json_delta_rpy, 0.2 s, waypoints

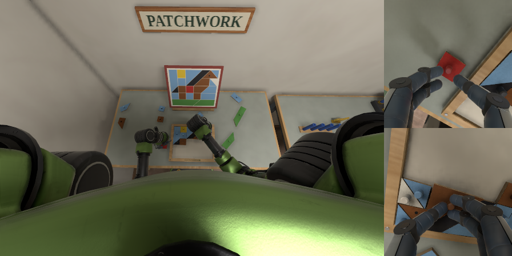R 356 -74 847, -5 11 -99, -34 93 12, 0, tips 0 -9 145, 12 11 147, -12 6 145. L 298 180 848, -5 11 -99, 39 -91 -12, 15, tips 0 17 145, 12 -16 147, -12 -16 147. Base. Head -2 69. Camera 87 -2 1674, 36 -1 -93, -4 -100 0

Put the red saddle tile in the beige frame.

{"right": {"position": {"x": 0.7, "y": 0.1, "z": -2.4}, "rotation": {"roll": -0.4, "pitch": 0.0, "yaw": 1.1}, "thumb": {"thumb_x": 0.0, "thumb_y": 3.1, "thumb_z": -1.1}, "index": {"index_x": 0.0, "index_y": -5.6, "index_z": -2.1}, "middle": {"middle_x": 0.0, "middle_y": 0.3, "middle_z": 0.0}}, "left": {"position": {"x": -0.3, "y": 0.2, "z": -16.4}, "rotation": {"roll": 0.0, "pitch": 0.7, "yaw": -0.2}, "grip": 0.07, "thumb": {"thumb_x": 0.0, "thumb_y": -4.0, "thumb_z": 0.0}, "index": {"index_x": 0.0, "index_y": 5.0, "index_z": 0.0}, "middle": {"middle_x": 0.0, "middle_y": 4.0, "middle_z": 0.0}}, "base": {"forward": -0.3, "left": 0.0, "turn_left": 0.0}}
